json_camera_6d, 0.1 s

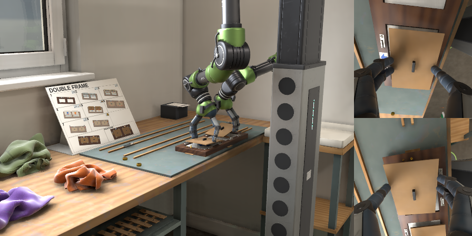R 218 37 1962, 10 94 33, 77 14 -62, 95, tips 0 -56 146, 12 56 147, -12 56 146. L 115 79 1789, -6 99 14, 82 13 -56, 77, tips 0 47 145, 12 -47 146, -12 -47 147. Base. Camera 508, 0 -98 -21
{"right": {"position": [0.218, 0.037, 1.962], "rotation": [0.627, -0.318, 0.711, 0.773, 0.137, -0.620], "gripper": 0.095, "thumb": [0.000, -0.056, 0.146], "index": [0.012, 0.056, 0.147], "middle": [-0.012, 0.056, 0.146]}, "left": {"position": [0.115, 0.079, 1.789], "rotation": [0.576, -0.080, 0.814, 0.815, 0.129, -0.564], "gripper": 0.077, "thumb": [0.000, 0.047, 0.145], "index": [0.012, -0.047, 0.146], "middle": [-0.012, -0.047, 0.147]}, "base": [0.000, 0.000, 0.000]}

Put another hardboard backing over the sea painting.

{"right": {"position": [0.216, 0.046, 1.957], "rotation": [0.581, -0.318, 0.749, 0.809, 0.126, -0.574], "gripper": 0.080, "thumb": [0.000, -0.045, 0.146], "index": [0.012, 0.046, 0.148], "middle": [-0.012, 0.045, 0.147]}, "left": {"position": [0.117, 0.080, 1.790], "rotation": [0.576, -0.085, 0.813, 0.816, 0.122, -0.566], "gripper": 0.062, "thumb": [0.000, 0.035, 0.144], "index": [0.012, -0.037, 0.146], "middle": [-0.012, -0.037, 0.146]}, "base": [0.000, 0.000, 0.000]}
